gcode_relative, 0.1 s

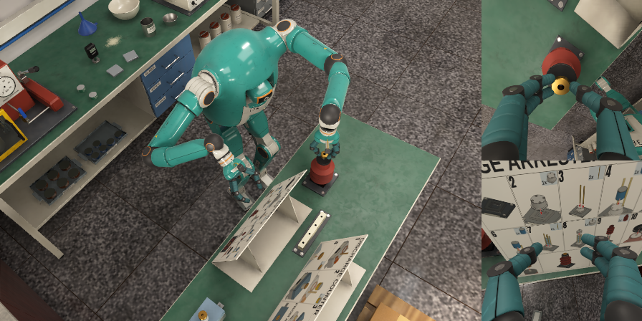R 494 -366 195, 76 7 -65, 10 -100 1, 59, tips 0 -39 145, 12 38 147, -12 37 146. L 561 -48 200, -1 1 -100, -76 -65 0, 21, tips 0 20 145, 12 -18 147, -12 -19 147. Base. Camera 1122 -833 1531, -47 33 -82, 66 75 -8

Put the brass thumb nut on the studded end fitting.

T1 G91 G1 X0.0 Y0.0 Z0.0 A0.0 B0.0 C0.0 S59.9
T2 G91 G1 X-0.1 Y-0.1 Z-1.9 A0.0 B0.0 C0.0 S7.0
